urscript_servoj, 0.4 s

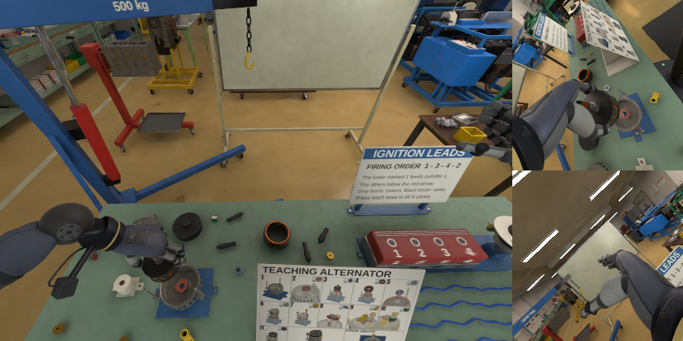R joints -18 31 54 137 71 -37 69, 419 -406 1401, 77 63 6, 60 -76 25, 96, tips 15 -12 123, 21 106 124, 4 106 125, -13 107 122, -28 104 102. L joints 3 71 -19 132 84 -66 -39, 328 241 1074, 0 10 -99, -17 98 10, 73, tips 15 -10 125, 24 -98 126, 6 -98 125, -10 -42 56, -22 -41 51. Torso joints 891. Base. Camera 131 -2 1604, 69 -2 -72, -3 -100 0
servoj([-0.3115, 0.5365, 0.9340, 2.3992, 1.2313, -0.6515, 1.1992]) # right
rq_move(0) # right
set_thumb([0.015, -0.012, 0.123]) # right
set_index([0.021, 0.106, 0.124]) # right
set_middle([0.004, 0.106, 0.125]) # right
set_ring([-0.013, 0.107, 0.122]) # right
set_little([-0.028, 0.104, 0.102]) # right
servoj([0.0579, 1.2382, -0.3390, 2.3072, 1.4590, -1.1457, -0.6739]) # left
rq_move(62) # left
set_thumb([0.015, -0.010, 0.125]) # left
set_index([0.024, -0.098, 0.126]) # left
set_middle([0.006, -0.098, 0.125]) # left
set_ring([-0.010, -0.042, 0.056]) # left
set_little([-0.022, -0.041, 0.051]) # left
set_torso([0.891])
set_base([0.000, 0.000, 0.0000])

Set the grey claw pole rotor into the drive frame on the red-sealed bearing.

servoj([-0.3188, 0.5335, 0.9427, 2.3988, 1.2454, -0.6491, 1.1894]) # right
servoj([-0.0123, 1.1628, -0.4255, 2.2361, 1.3340, -1.0704, -0.7440]) # left
rq_move(101) # left
set_thumb([0.019, -0.058, 0.110]) # left
set_index([0.022, -0.073, 0.128]) # left
set_middle([0.006, -0.072, 0.122]) # left
set_ring([-0.011, -0.042, 0.057]) # left
set_little([-0.021, -0.041, 0.052]) # left
set_base([0.000, 0.000, -0.0001])
